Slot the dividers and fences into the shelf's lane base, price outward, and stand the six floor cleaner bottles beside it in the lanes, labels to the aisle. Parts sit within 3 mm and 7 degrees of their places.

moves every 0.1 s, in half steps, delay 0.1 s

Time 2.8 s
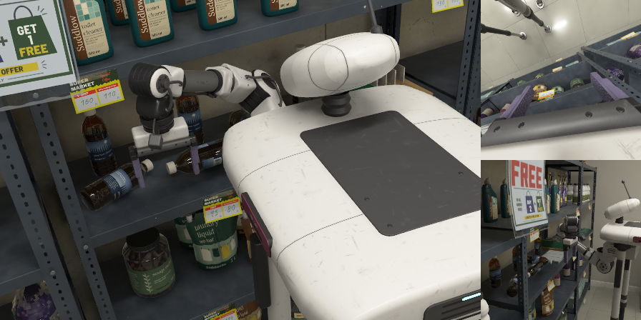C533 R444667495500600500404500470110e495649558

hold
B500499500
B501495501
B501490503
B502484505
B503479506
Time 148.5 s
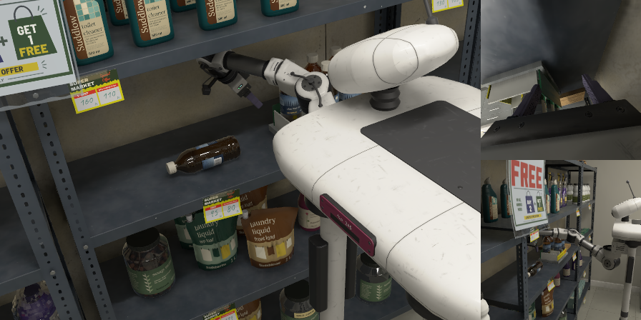C533 R490697643549581532457491590080e531658568

B493513500
R498498498 B490518500
B488524500
B486528499
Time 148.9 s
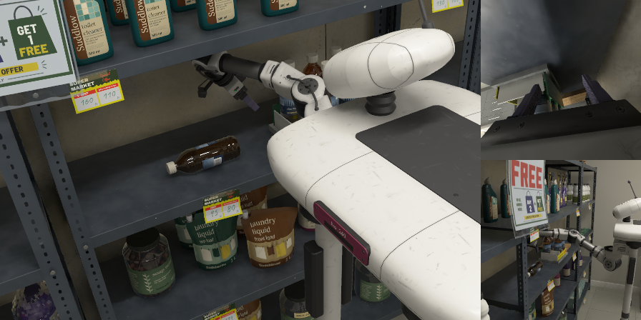C533 R486697637549581532457491590080e527658561

B483532499
B481536499
B479540500
B478542500
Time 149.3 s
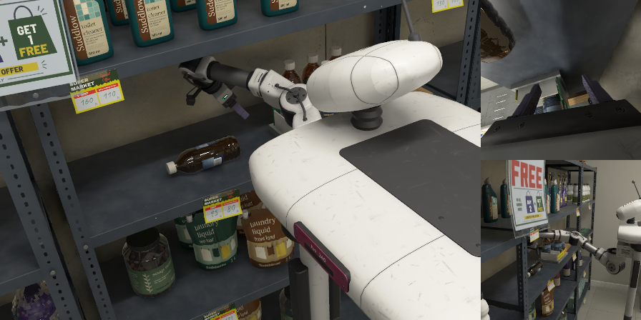C533 R477697624549581532457490590080e518658548

B477544500
B477545499
B477546499
B477545499
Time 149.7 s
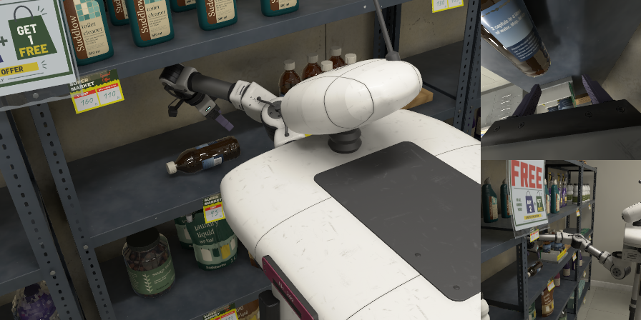C533 R465697607549581532458490590080e506658532

B477545500
B477543500
B478542500
B480539499
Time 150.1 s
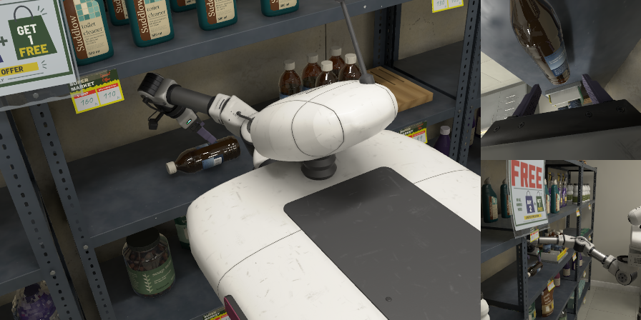C533 R453697591549581532458490590080e494658516

B482536499
B483531499
B485527500
B488522500
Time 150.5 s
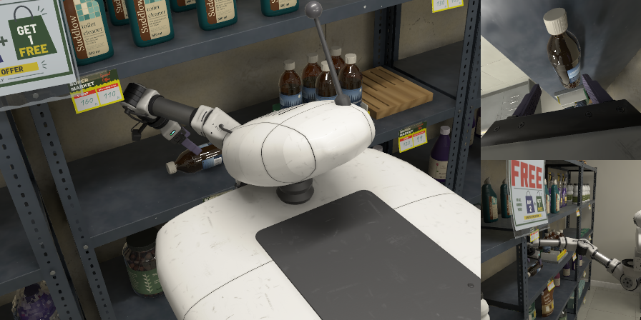C533 R445697579549581532458490590080e486658504

B491518500
B494512500
B497507500
hold
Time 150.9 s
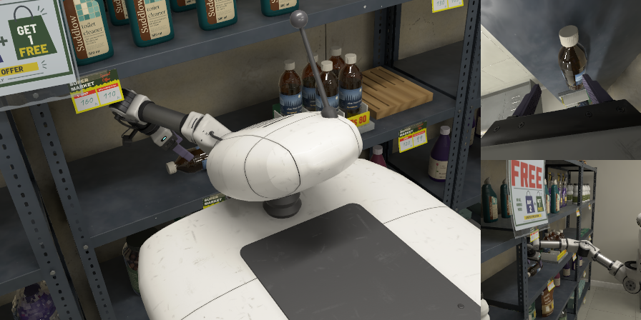C533 R441697574549581532458490590080e482658499

hold
hold
hold
hold
R491524520500500500522
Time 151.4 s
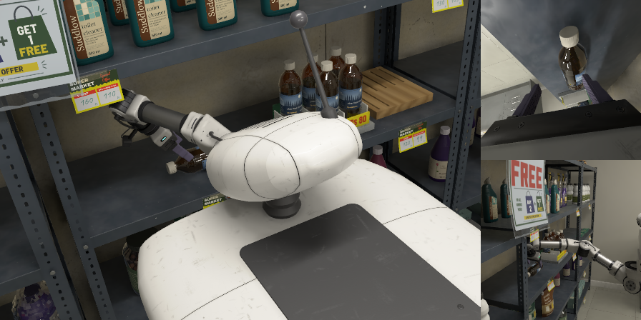C533 R441697574549581532458490590080e482658499

R484546539
R481554547498502500500
R484542539
R491524522
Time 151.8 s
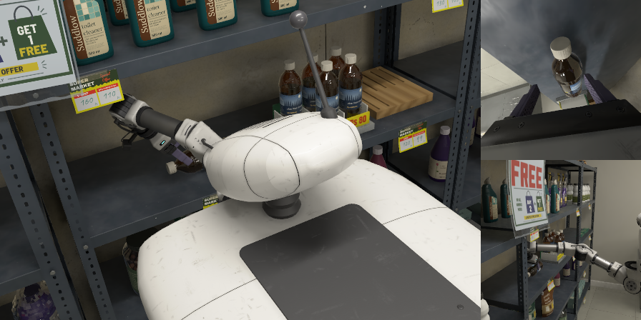C533 R438705581550581530459491591101e471667499

hold
R500500502
hold
hold
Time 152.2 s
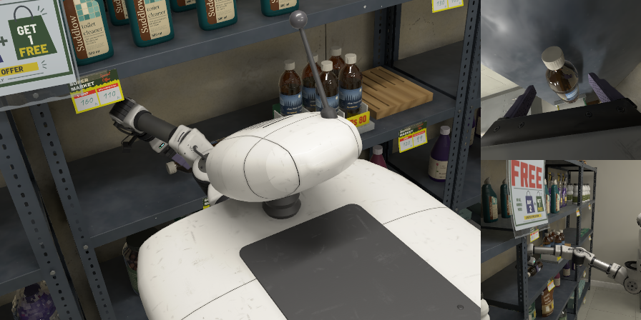C533 R437707583550581531459491591102e470668499

hold
R529494514504496502494
R559492527510494503500
R572500534510494505500
R560514529508494504500
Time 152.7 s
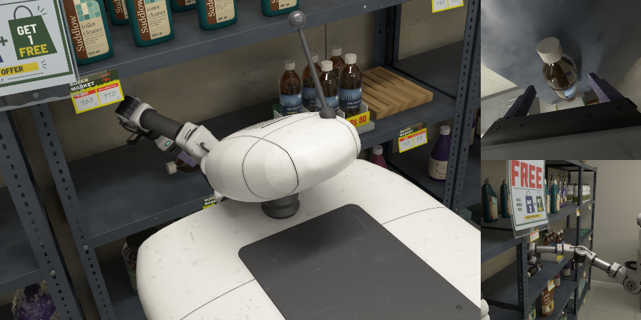C533 R444706586548580535456487589101e481665501

R547532529506496504500
R539544528
R529546524
R521536519
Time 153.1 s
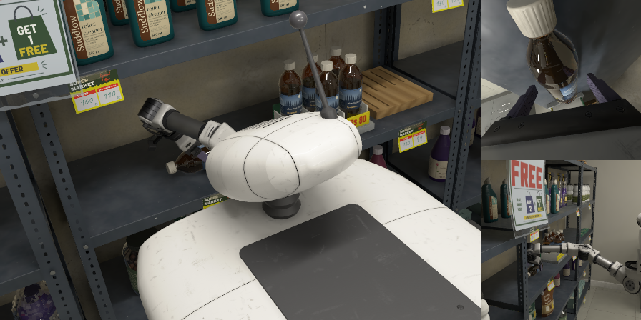C533 R454713592545580539455483587096e489668503

R511522511
hold
hold
hold
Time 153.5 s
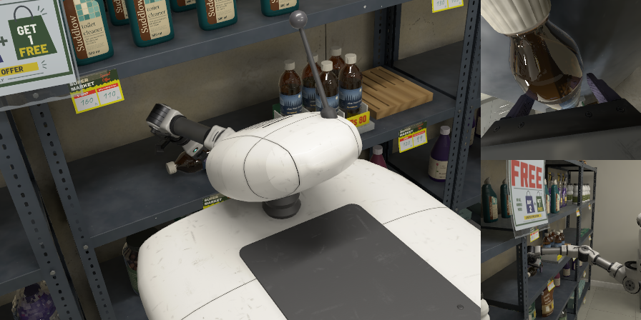C533 R456717594545580539455483587096e489669503

R500500500500500500460
R500500500500500500460
R500500500500500500460
hold
R500500498500500500463
hold
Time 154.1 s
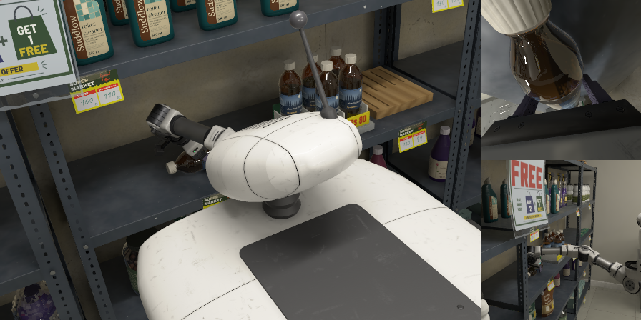C533 R456717594545580539455483587070e489669503

hold
R500500500
hold
hold
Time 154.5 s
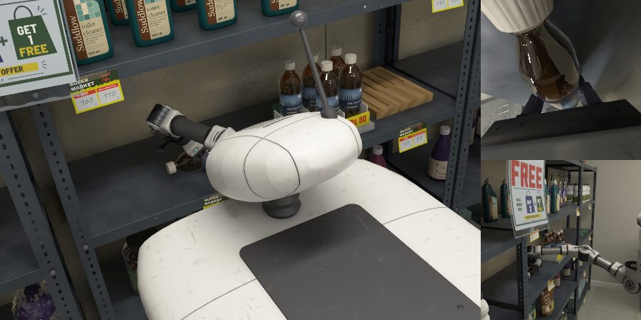C533 R456717594545580539455483587059e489669503

R500472500
R500446500
R506436496498508506500
R511448489495518512500
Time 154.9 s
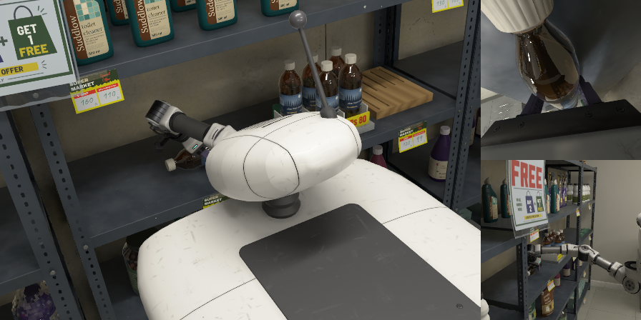C533 R456711594545581538455483588059e488666502

R519464485491530518500
R523472483491540524500
R527480481490548530500
R527484481494550534500
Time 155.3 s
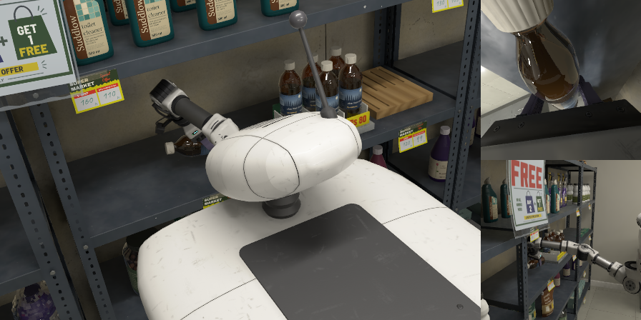C533 R460704591540589523479484597059e484666502

R527488483496550534500
R529488486500550532500
R525488485502550532500
R527488489506552532500
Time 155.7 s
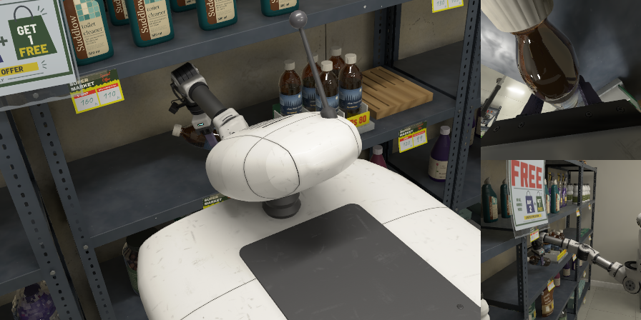C533 R465703588523597510518486597059e491665502

R525488491508552532500
R524488495512552531500
R524486497514552529500
R526486499517552527500
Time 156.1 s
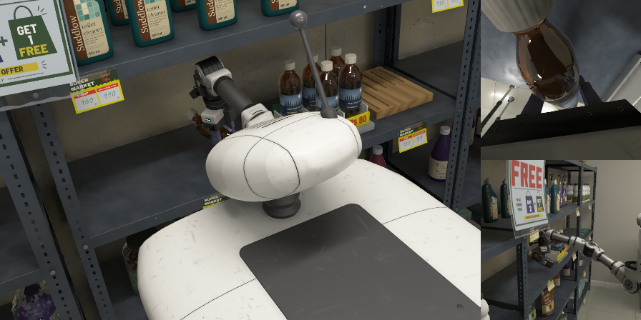C533 R470701587504599512555488582059e509664501

R526486501519552525500
R524486503521552523500
R526484505523552519500
R526484507525554517500
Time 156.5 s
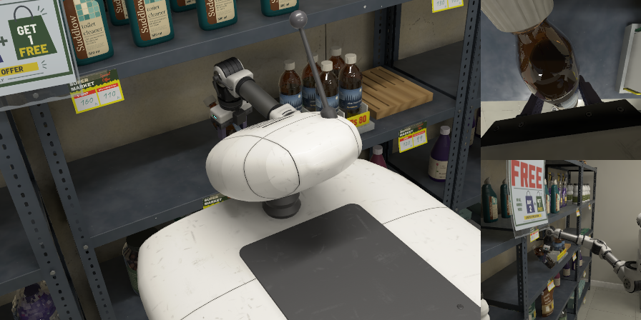C533 R475699588493596526583491555059e526663496

R528484508527554516500
R528484510527554514500
R530482510528554510500e531486478
R529484512528554506500e523498485
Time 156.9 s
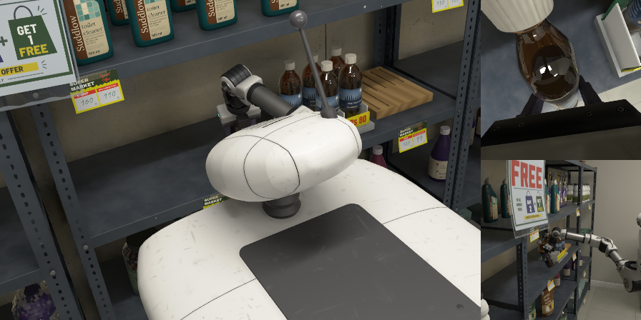C533 R481697590497589546598494519059e536660490

R531482512528554504500e514504493
R531482512528554502500e502500500
R532482510528556498500e492508508
R530484510528556496500e481506513
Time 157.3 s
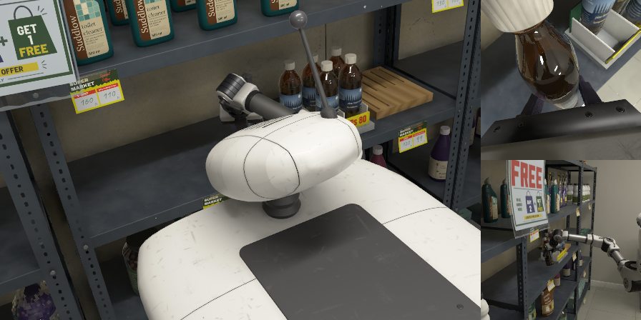C533 R487694592516578561598496480059e537661490

R530488510528556494500
R530488510527554491500
R528494506523546489500
R522504503517536491500
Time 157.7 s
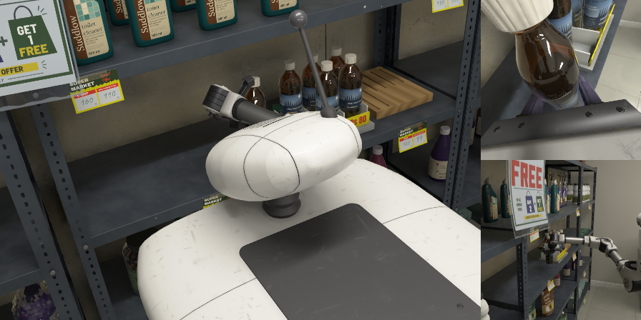C533 R493692595543564564583499444059e530661493

R514520501510524493500
R508530500504514496500
R504524500502506498500
hold
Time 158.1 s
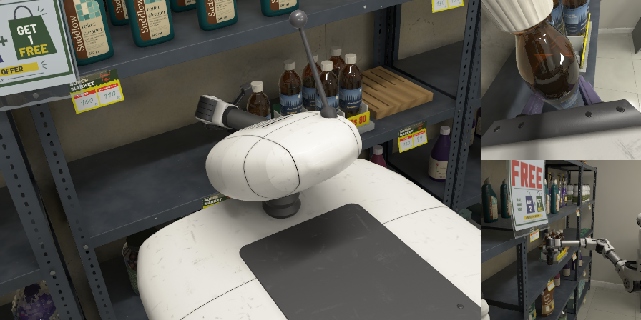C533 R496696595555558560574500432059e527663495

R498498498
hold
hold
hold
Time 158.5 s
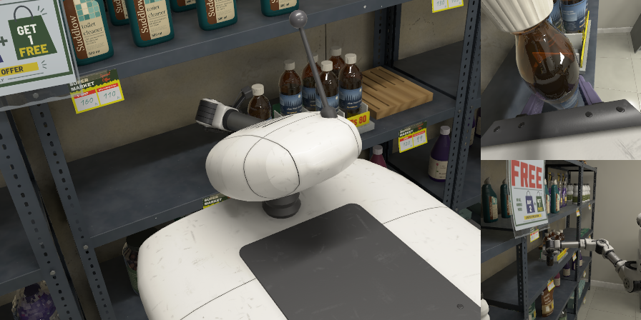C533 R496697595555558560573500432059e527663495

R500512498500502498500
R500528498
R498532498
R498518498
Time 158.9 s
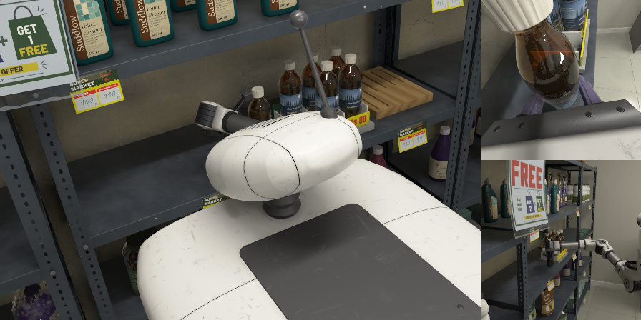C533 R496701595556558559573500431059e527665496

R500506498
hold
hold
R500498500
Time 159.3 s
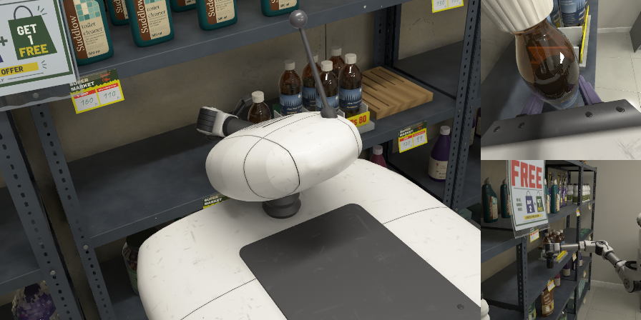C533 R496702595556557560573500432059e527666496

hold
hold
hold
hold
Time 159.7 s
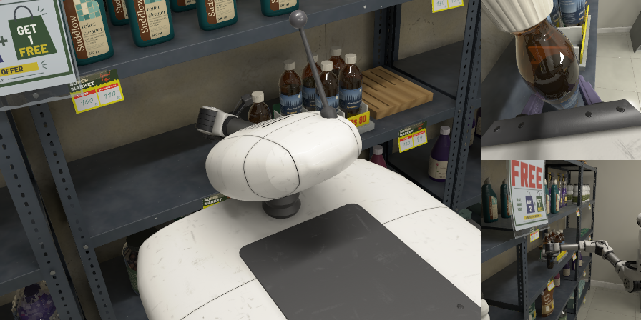C533 R496702595556557560573500432059e527666496

hold
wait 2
R500500500500500500540
R500500500500500500540
R500500500500500500540
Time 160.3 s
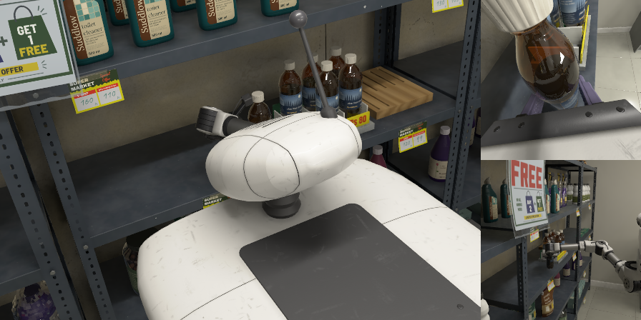C533 R496702595556558560573500432059e527666496

R500500500500500500540
R500500500500500500540
R500500500500500500526
hold
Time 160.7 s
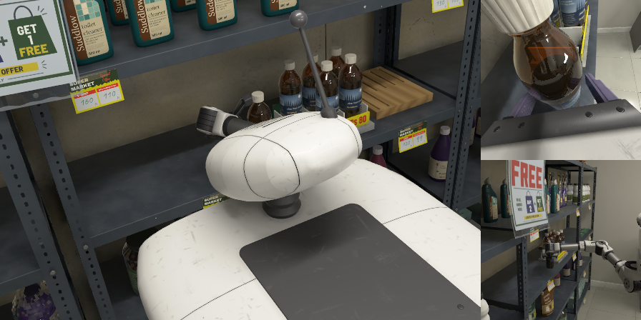C533 R496702595556557560573500432105e527666496

hold
hold
hold
R498500500500482500500
R498500502500464500500
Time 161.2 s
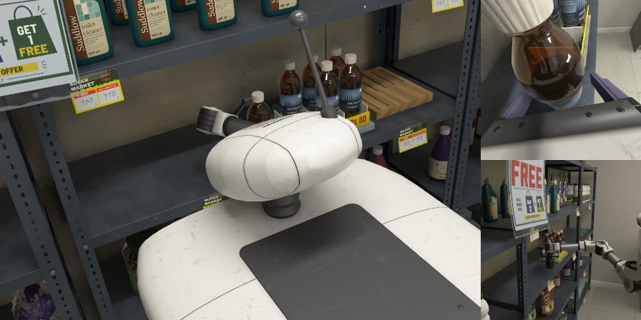C533 R495702595554558562575500434109e529665495

R500498502500448500500
R498498504500438500500
R496496504500434500500
R494496502500432500500
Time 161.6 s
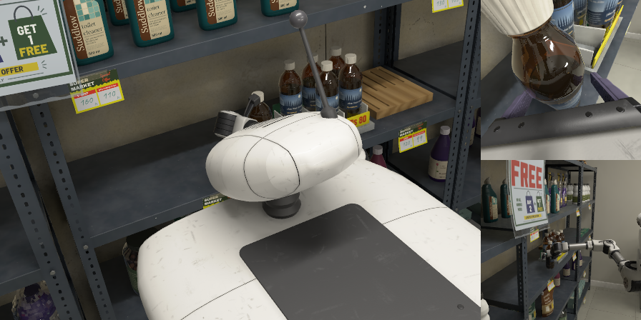C533 R495702595525558578595499469109e545666487

R494496502500432500500
R494496502500432500500
R494496502500432500500e550522459
R496496500500432500500
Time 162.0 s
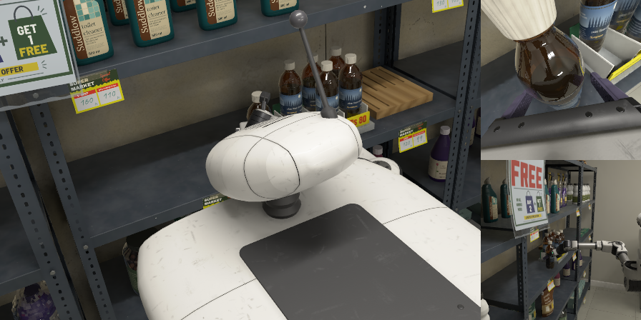C533 R493701595488558580599499516109e557670477

R496494500500432502500
R496494500500432502500
R496496500500432502500
R496496498502432500500
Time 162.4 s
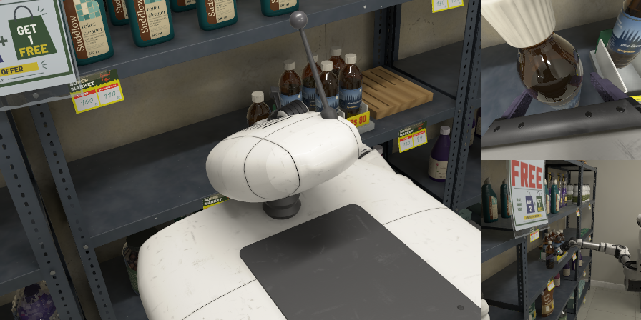C533 R493700595453558566581500558109e561681477

R494498496502434500500
R494498496500436500500
R496498496500448500500
R496498496502462500500
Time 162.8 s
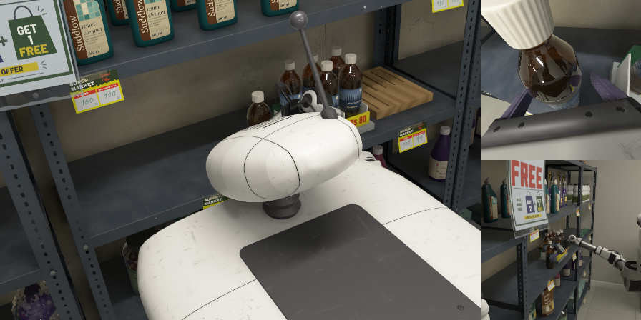C533 R492699595429558540549500587109e552690486

R498498498502480500500
hold
R500500500
hold
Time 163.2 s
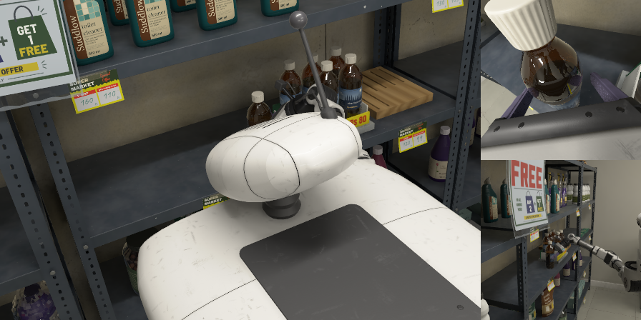C533 R492699594426557534541499591109e549690488

R500500500500500500460
R500500500500500500460
R500500500500500500460
hold
R500500500500500500460
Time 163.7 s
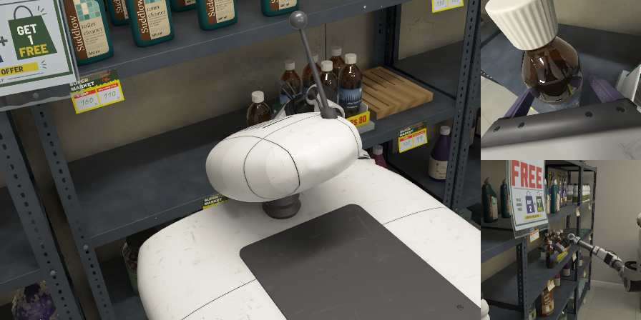C533 R492699594426557534541499591088e549690488

R500500500500500500469
hold
hold
hold
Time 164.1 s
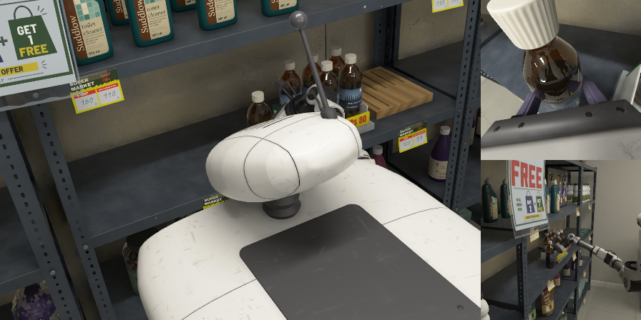C533 R492699594426557534541499591069e549690488

hold
hold
hold
R500470502500502500500
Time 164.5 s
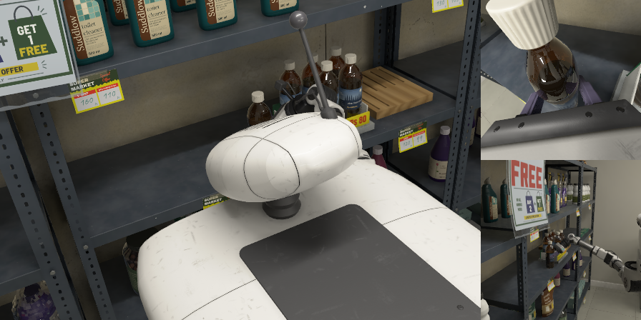C533 R492699594426557534541499591060e549690488

R502444502500506500500
R504432506502516500500
R508444508502528500500
R513458517500546500500
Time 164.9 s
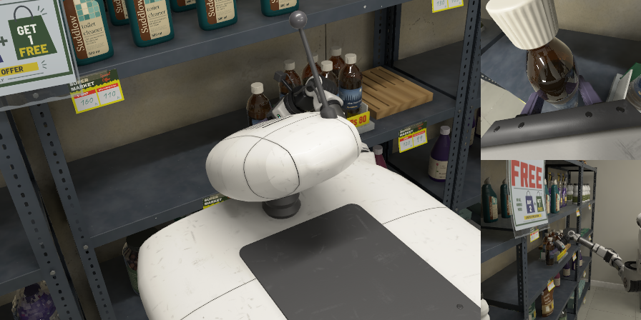C533 R492690595429558540548499588060e550684487

R517464521500558502500
R519468521502564502500
R521468519502566500500
R521470519502566500500
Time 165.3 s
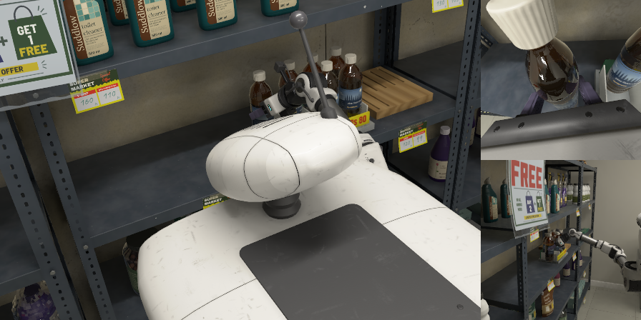C533 R495684600450557565579499562060e556673479

R521470517502566500500e481408483
R523472517500566500500e470436500
R523470515500566500500e465470518
R523472515500566500500e458494534
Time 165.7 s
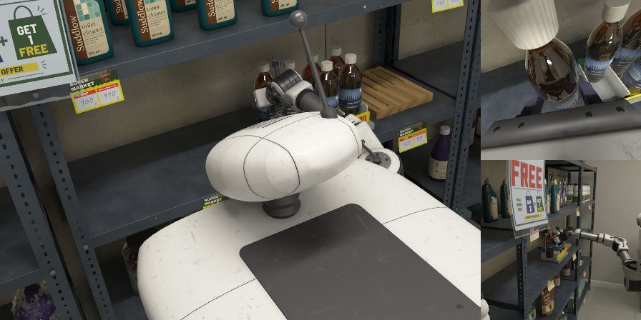C533 R500679603484558580598499520060e551660479

R523470513502564500500e452502541
R520474509504554500500e456504536
R514480505502540500500e463500526
R508488502502522500500
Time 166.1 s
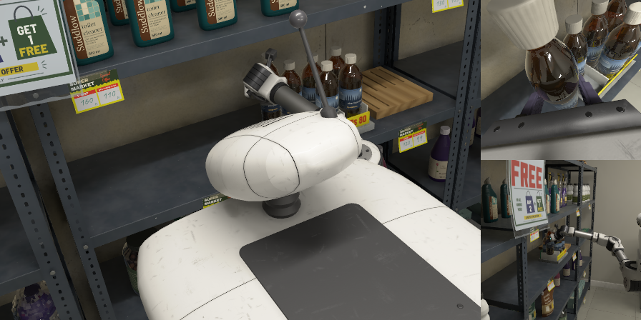C533 R504674606517557581598499481060e543660486

hold
R502496498
hold
hold
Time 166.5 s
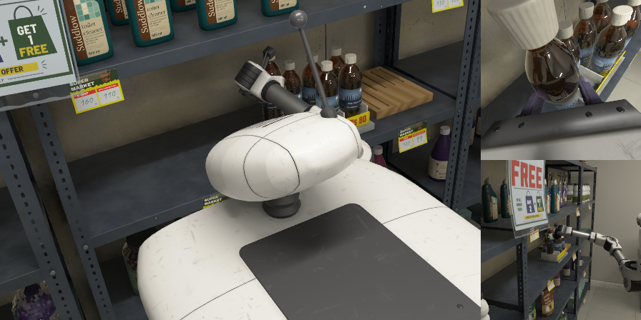C533 R504674606522556580597499475060e542660486

hold
hold
R538492508498500500500
R575488518
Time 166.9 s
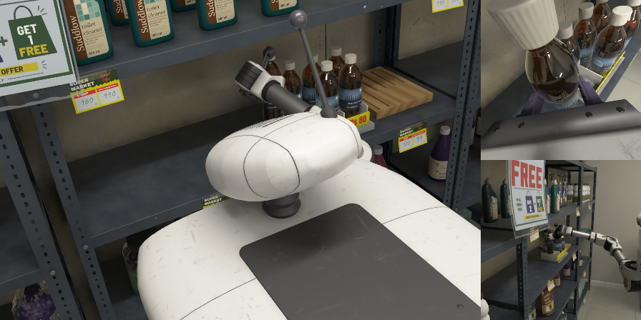C533 R504674606521557580597499475060e542660486

R599486523498500500500
R589488527
R566496530
R545508528502500498500
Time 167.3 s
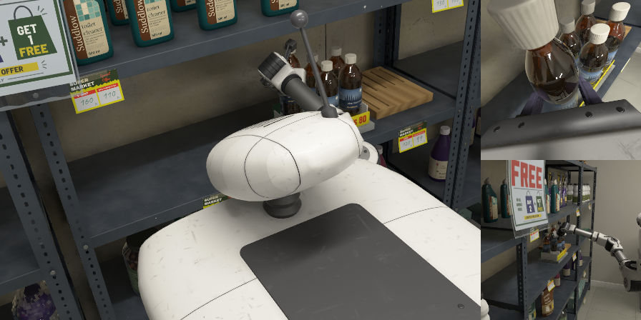C533 R523672612521558579597498475060e544662486

R523532519
R510556509
R502578502502500500500
R500584500
